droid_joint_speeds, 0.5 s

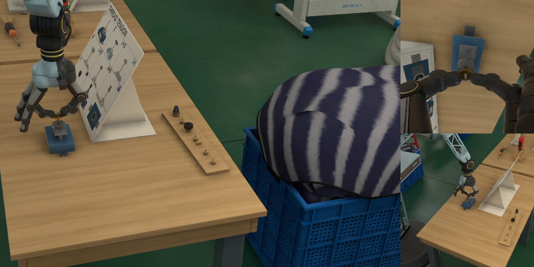R joints 6 43 27 120 -43 27 -123, 588 159 89, 0 1 -100, -100 4 0, 13, tips 0 -22 158, 30 94 176, 0 15 160, -30 99 175. Torso joints 562. Camera 251 -1349 952, 40 76 -51, 90 -43 6

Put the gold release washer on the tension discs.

[-0.05, 0.06, -0.07, -0.01, -0.06, -0.06, 0.05, 0.90, 0.000, -0.014, 0.006, 0.000, 0.000, 0.000, 0.000, 0.017, 0.008, 0.000, 0.000, 0.000, 0.000]
